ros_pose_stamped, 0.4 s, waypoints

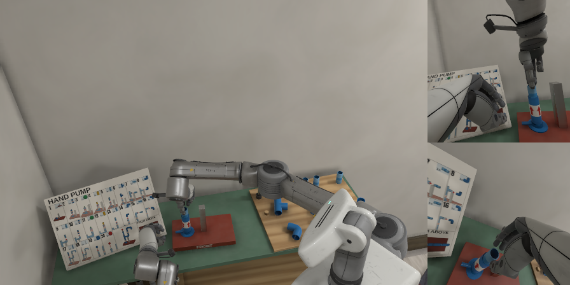R 798 -27 176, 3 0 -100, 69 -72 2, 31, tips 15 27 134, 26 74 136, 7 74 136, -11 43 71. L 767 104 139, 37 -58 -72, -86 9 -51, 12, tips 16 -37 134, 26 -64 135, 6 -65 135, -11 -44 71. Base. Camera -209 504 1300, 67 -46 -58, -60 -80 -6
right_pose: {position: {x: 0.7975, y: -0.0274, z: 0.1760}, orientation: {x: 0.927, y: 0.374, z: 0.014, w: 0.005}}
right_gripper: {position: 0.0306}
right_thumb: {thumb_x: 0.0147, thumb_y: 0.0273, thumb_z: 0.1344}
right_index: {index_x: 0.0260, index_y: 0.0737, index_z: 0.1359}
right_middle: {middle_x: 0.0069, middle_y: 0.0745, middle_z: 0.1358}
right_ring: {ring_x: -0.0108, ring_y: 0.0431, ring_z: 0.0706}
left_pose: {position: {x: 0.7667, y: 0.1044, z: 0.1392}, orientation: {x: 0.566, y: -0.736, z: 0.370, w: 0.033}}
left_gripper: {position: 0.0118}
left_thumb: {thumb_x: 0.0163, thumb_y: -0.0366, thumb_z: 0.1341}
left_index: {index_x: 0.0255, index_y: -0.0644, index_z: 0.1355}
left_middle: {middle_x: 0.0064, middle_y: -0.0650, middle_z: 0.1352}
left_ring: {ring_x: -0.0107, ring_y: -0.0437, ring_z: 0.0710}
base: {forward: 0.0000, left: 0.0000, turn_left: 0.000}

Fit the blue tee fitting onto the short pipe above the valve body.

right_pose: {position: {x: 0.7179, y: -0.1425, z: 0.2407}, orientation: {x: 0.926, y: 0.378, z: 0.010, w: 0.005}}
right_gripper: {position: 0.0303}
right_thumb: {thumb_x: 0.0144, thumb_y: 0.0274, thumb_z: 0.1344}
right_index: {index_x: 0.0261, index_y: 0.0744, index_z: 0.1359}
right_middle: {middle_x: 0.0068, middle_y: 0.0745, middle_z: 0.1361}
right_ring: {ring_x: -0.0110, ring_y: 0.0433, ring_z: 0.0714}
left_pose: {position: {x: 0.7666, y: 0.1034, z: 0.1394}, orientation: {x: 0.566, y: -0.736, z: 0.369, w: 0.033}}
left_gripper: {position: 0.0121}
left_thumb: {thumb_x: 0.0161, thumb_y: -0.0364, thumb_z: 0.1341}
left_index: {index_x: 0.0255, index_y: -0.0645, index_z: 0.1355}
left_middle: {middle_x: 0.0064, middle_y: -0.0651, middle_z: 0.1353}
left_ring: {ring_x: -0.0107, ring_y: -0.0436, ring_z: 0.0703}
